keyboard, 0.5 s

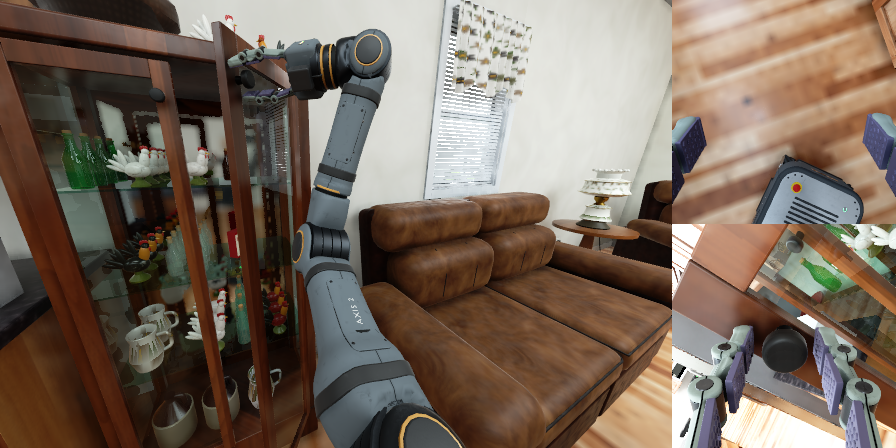R -166 -145 475, -97 3 24, 16 83 54, 44. L -427 263 -287, -48 88 0, -10 -6 99, 106. Camera 1265, 0 27 96, 100 0 0

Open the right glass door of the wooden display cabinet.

R> x21
